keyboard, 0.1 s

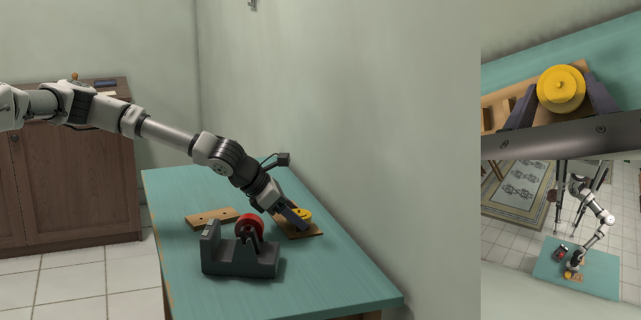R 115 580 1184, 71 70 9, 12 0 -99, 61. Camera 608, -1 35 94, 100 3 0

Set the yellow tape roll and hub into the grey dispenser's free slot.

> x34
